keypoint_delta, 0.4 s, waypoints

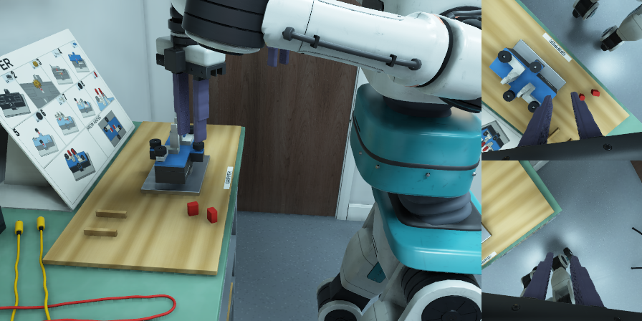R 101 260 1077, 0 100 0, 74 0 67, 31. L -84 318 745, 0 100 1, 75 1 -66, 34. Base. Camera 469, 1 45 89, 100 -3 0

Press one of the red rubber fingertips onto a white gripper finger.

R500500500500500500500500500 L507559442514499539488500456 B500500500
